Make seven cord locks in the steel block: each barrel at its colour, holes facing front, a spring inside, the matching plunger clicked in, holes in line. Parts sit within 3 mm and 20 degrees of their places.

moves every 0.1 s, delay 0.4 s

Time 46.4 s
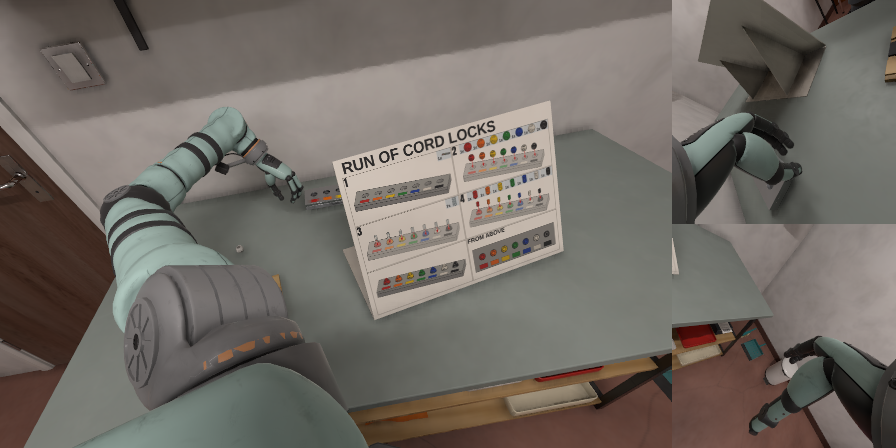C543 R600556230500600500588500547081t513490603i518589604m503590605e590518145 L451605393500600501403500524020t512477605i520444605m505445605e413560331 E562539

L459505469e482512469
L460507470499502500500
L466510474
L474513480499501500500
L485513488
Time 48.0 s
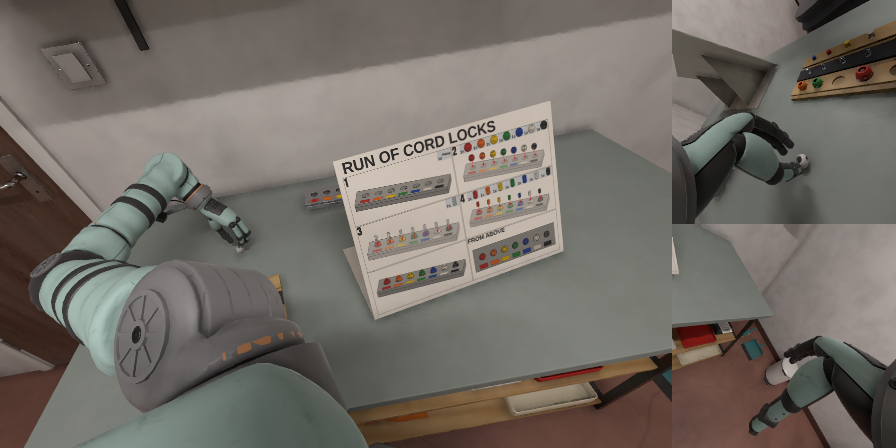C543 R600556230500600500588500547081t513490603i518589604m503590605e591518145 L420616370500600500404500528020t512477605i520444605m505445605e398569308 E562539

L500502498500500501500
hold
L499498499500500500500
hold
L500498499
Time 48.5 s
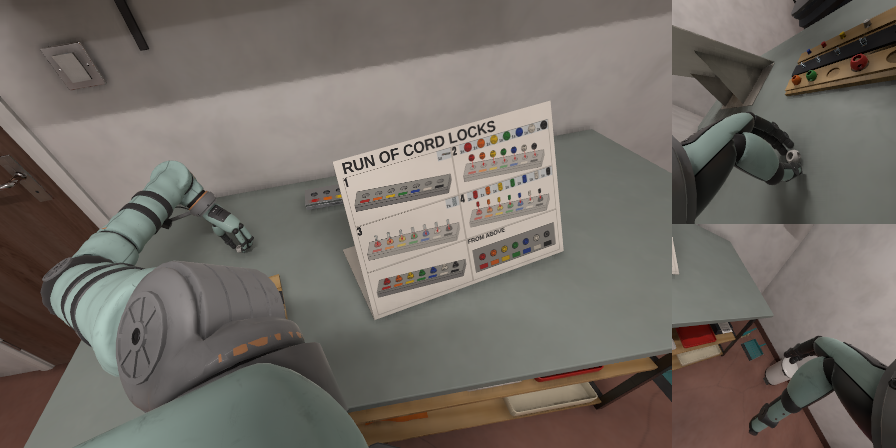C543 R600556230500600500588500547081t513490603i518589604m503590605e591518145 L420621370500600500404500528020t512477605i520444605m505445605e399571308 E562539

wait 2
Lt500494500i500504500m500505500
hold
Lt500494500i500504500m500505500
Lt500499500i500499500m500501500
Lt501498499i500500499
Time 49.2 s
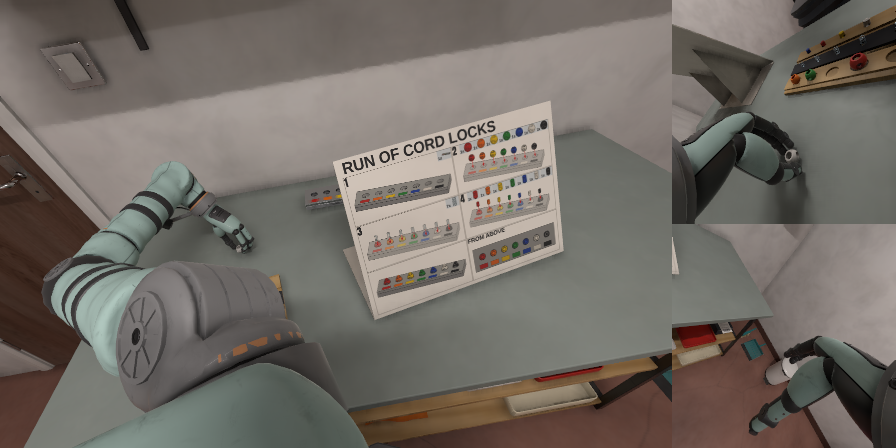C543 R600556230500600500588500547081t513490603i518589604m503590605e591518145 L420621370500600500404500528020t512477605i520444605m505445605e399571308 E562539

hold
Li500501500
Lm500501499
Lt500499500
L500496499
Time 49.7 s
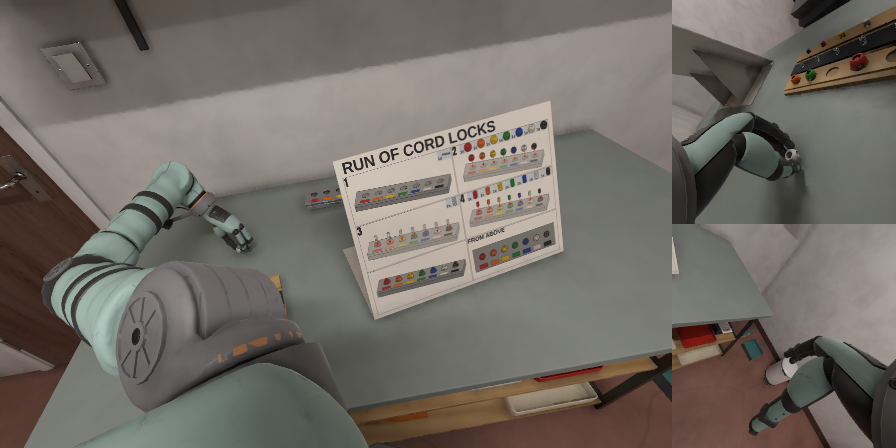C543 R600556230500600500588500547081t513490603i518589604m503590605e591518145 L420621370500600500404500528013t512473605i520447605m505448606e399571308 E562539

L500492499t499499500
L499488499
L503482500500499500500
L509475504500497500500
L520476510500494500500
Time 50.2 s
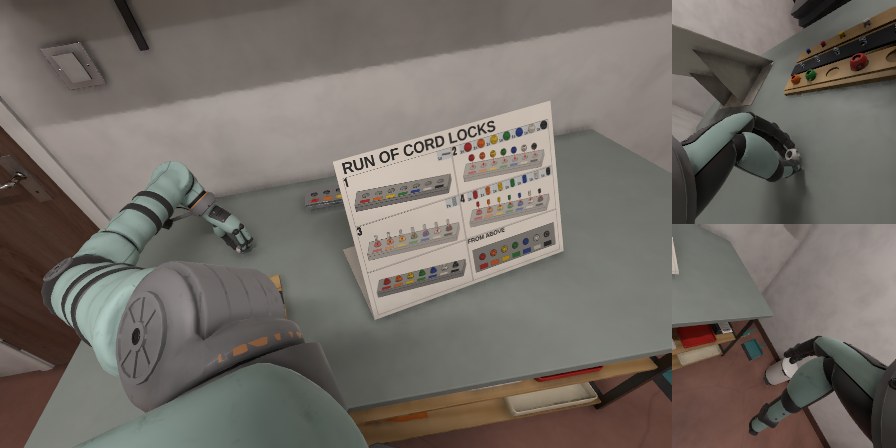C543 R600556230500600500588500547081t513490603i518589604m503590605e591518145 L420621370500600500404500528013t513473605i520447605m505448605e399571308 E562539

L533483517500493500500
L541490521500492499500
L543495523500492499500
L544497524501492500500t501498499
L545498523501491500500
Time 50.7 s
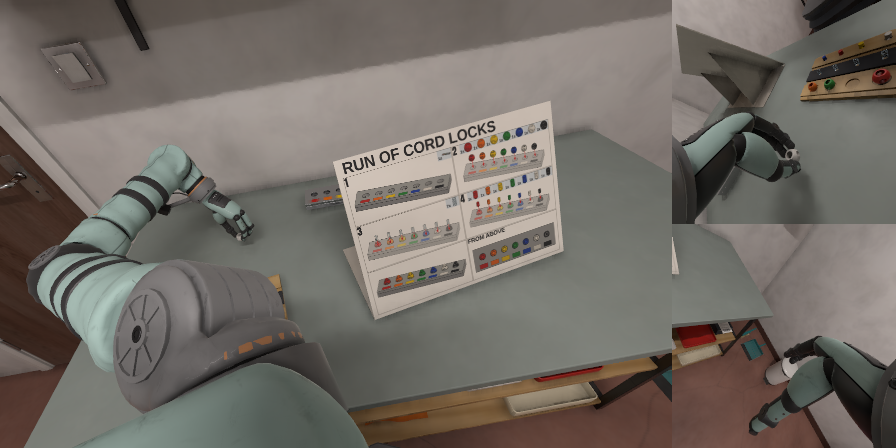C543 R600556230500600500588500547081t513490603i518589604m503590605e591518145 L427610374499600500403499522013t512473605i520447605m505448605e399565312 E562539

L545498523501491499500
L544497523501492499500t500499500
L544498523501492500500
L544498524501491500500
L544498524501491499500
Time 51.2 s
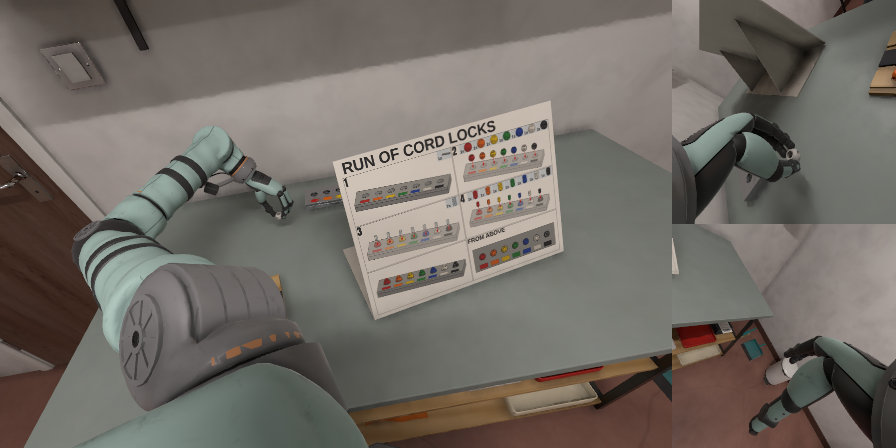C543 R600556230500600500588500547081t513490603i518589604m503590605e591518145 L449609385499600499400499508012t512473604i520447605m506449605e406566322 E562539

L544498523501491499500
L545498523501491500500
L545498524502492500500
L544497524502492499500
L544497523501491499500
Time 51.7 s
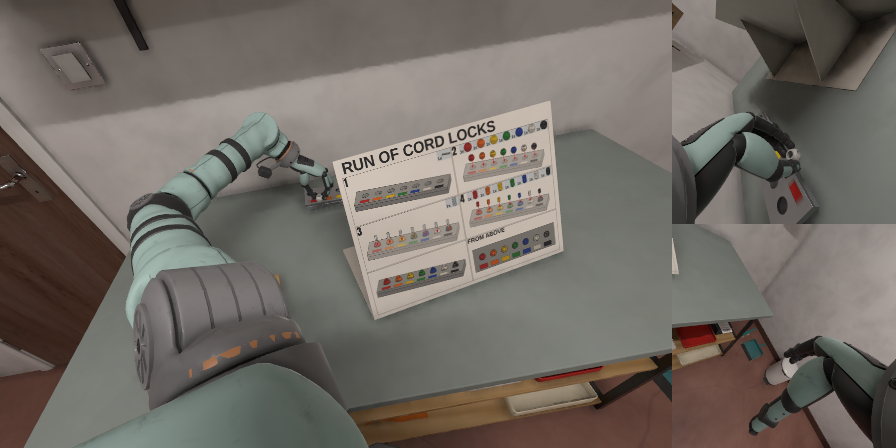C543 R600556230500600500588500547081t513490603i518589604m503590605e590518145 L473609399500600499400499493013t512473604i520447605m506449605e419566335 E562539

L541499521501491499500
L535500518502492500500
L524503513502492500500
L513507506501493499500
L505507501501496499500
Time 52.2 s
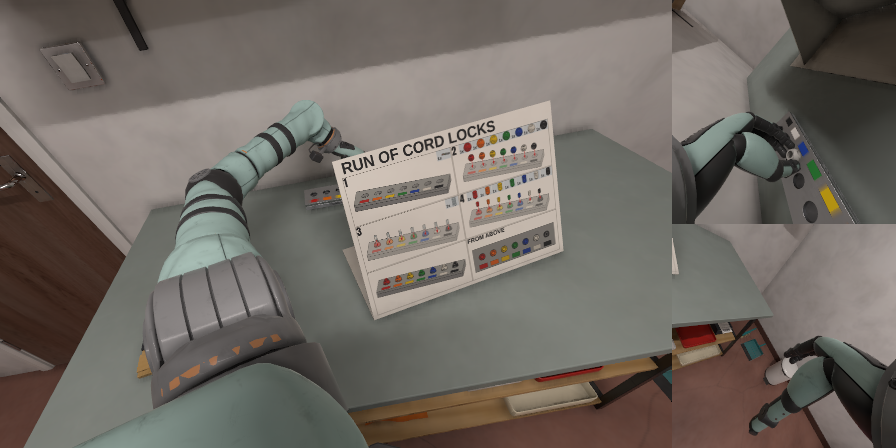C543 R600556230500600500588500547081t513490603i518589604m503590605e590518144 L498609413500600499403499477013t512473604i520447605m506449605e438565348 E562539

hold
hold
hold
L499503499
L499508499500499501500
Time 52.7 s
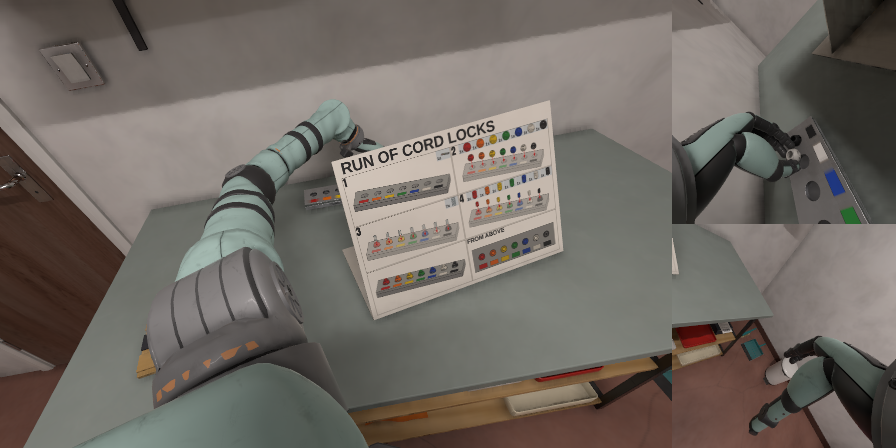C543 R600556230500600500588500547081t513490603i518589604m503590605e590518144 L509612419500600500406500465013t512473604i520447605m506449605e449568351 E562539

L499508499
L499507499
hold
hold
hold
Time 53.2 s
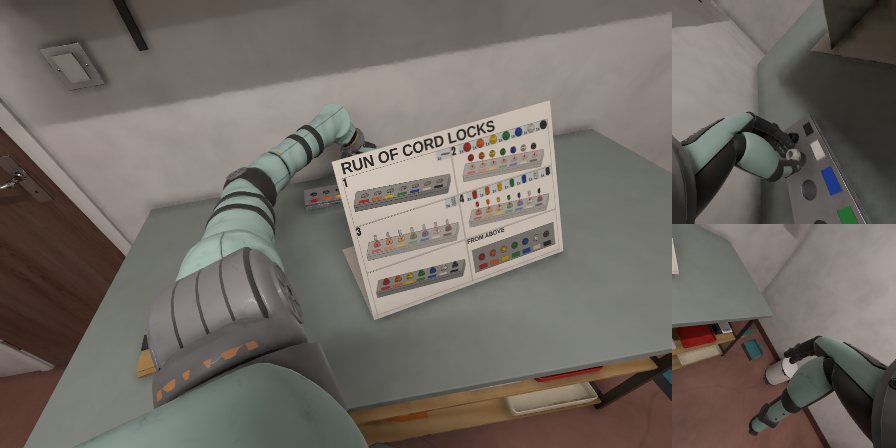C543 R600556230500600500588500547081t513490603i518589604m503590605e590518144 L509615419500600500407500464013t512473604i520447605m506449605e450569351 E562539

hold
Lt500499500
Lt500501500i500499500m500499500
Lt500502500i500498500m500498500
Lt500503500i500497500m500497500
Lt500503500m500497500
Li500499500
